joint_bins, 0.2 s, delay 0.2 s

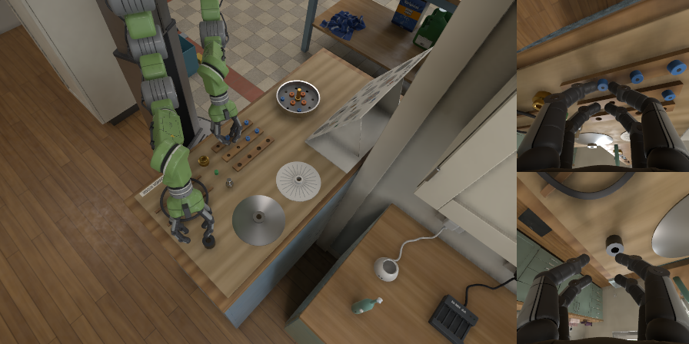R joints 49 2 57 55 146 107 55, 457 -626 979, 28 -31 -91, 74 67 0, 36, tips 18 -26 146, 18 26 147, -18 26 147, -18 -26 147. L joints -60 15 19 80 134 118 69, 376 -261 921, 26 -22 -94, 64 77 0, 14, tips 19 14 146, 18 -16 146, -18 -10 146, -18 11 146. Torso joints 758. Base. Camera 721 -825 1835, -18 46 -87, 92 40 2

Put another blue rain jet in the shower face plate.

128 128 128 128 128 128 128 73 128 128 128 128 128 128 128 128 128 128 128 128 128 128 128 128 128 128 128 0 128 125 127 128 131 127 128 129 126 128 127 127 128 128 128 128
